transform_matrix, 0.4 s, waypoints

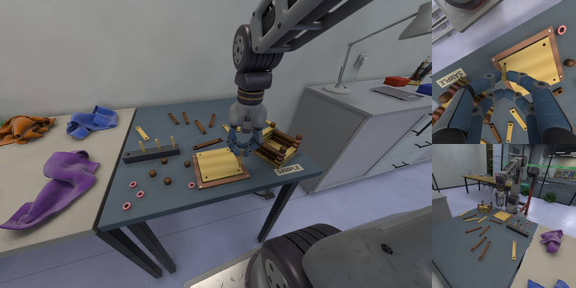R 613 -28 92, 0 -1 -100, 50 86 0, 4, tips 18 -10 146, 18 11 146, -18 5 146, -18 -5 146. Base. Head -20 39. Camera 330 161 376, 73 -27 -63, -34 -94 0
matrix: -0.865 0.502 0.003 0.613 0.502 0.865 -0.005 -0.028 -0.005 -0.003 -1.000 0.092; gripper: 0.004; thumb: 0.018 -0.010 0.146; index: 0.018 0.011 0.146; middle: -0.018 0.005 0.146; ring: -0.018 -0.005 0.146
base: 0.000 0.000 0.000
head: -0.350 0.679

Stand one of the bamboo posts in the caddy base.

matrix: -0.865 0.501 0.000 0.612 0.501 0.865 0.001 -0.026 0.001 0.001 -1.000 0.073; gripper: 0.000; thumb: 0.018 -0.001 0.142; index: 0.018 -0.003 0.140; middle: -0.018 -0.009 0.139; ring: -0.018 0.009 0.139
